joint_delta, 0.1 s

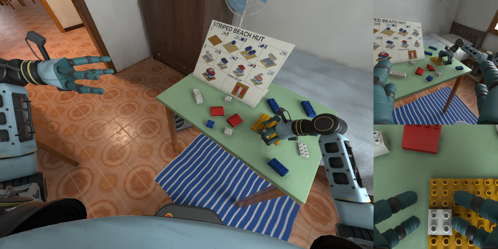R joints 6 37 4 102 67 -81 43, 500 -284 739, 37 51 -78, 80 -59 0, 40, tips 19 -28 112, 19 28 112, -19 27 112, -19 -28 113. L joints 11 42 27 107 -58 90 -126, 431 281 1030, 29 -95 -13, -93 -31 21, 112, tips 19 66 131, 19 -66 131, -19 -66 131, -19 66 131. Torso joints 570. Base. Camera 124 9 1260, 58 7 -81, 12 -99 0

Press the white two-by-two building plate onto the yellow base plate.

R507505503509505488511501t500500500i500500500m500503502r500499500 B500500500
